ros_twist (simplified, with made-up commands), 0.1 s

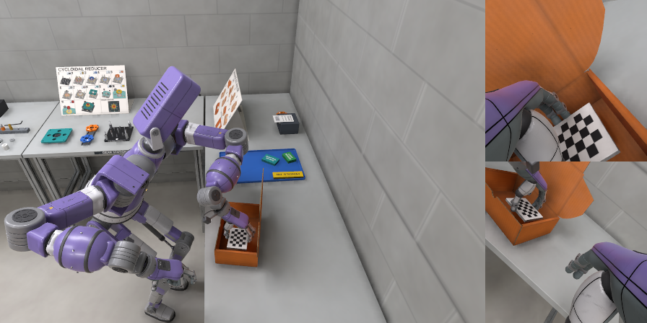R 349 -402 152, 0 0 -100, 87 50 0, 96, tips 15 -12 123, 24 106 124, 6 106 126, -10 40 66. L 479 -110 67, 0 0 -100, -99 -16 0, 70, tips 15 -4 124, 24 -89 125, 6 -89 125, -10 -43 55. Base. Camera 700 -898 1093, -20 76 -62, 97 26 0

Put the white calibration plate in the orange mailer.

right_twist: {linear: {x: 0.000, y: 0.000, z: 0.000}, angular: {x: 0.00, y: 0.00, z: 0.00}}
right_gripper: {position: 0.096}
right_thumb: {thumb_x: 0.000, thumb_y: 0.000, thumb_z: 0.000}
right_index: {index_x: 0.000, index_y: 0.000, index_z: 0.000}
right_middle: {middle_x: 0.000, middle_y: 0.000, middle_z: 0.000}
right_ring: {ring_x: 0.000, ring_y: 0.000, ring_z: 0.000}
left_twist: {linear: {x: -0.002, y: 0.002, z: -0.112}, angular: {x: 0.00, y: 0.00, z: 0.00}}
left_gripper: {position: 0.055}
left_thumb: {thumb_x: 0.000, thumb_y: 0.000, thumb_z: 0.000}
left_index: {index_x: 0.000, index_y: 0.000, index_z: 0.000}
left_middle: {middle_x: 0.000, middle_y: 0.000, middle_z: 0.000}
left_ring: {ring_x: 0.000, ring_y: 0.000, ring_z: 0.000}
cmd_vel: {linear: {x: 0.000, y: 0.000}, angular: {z: 0.00}}
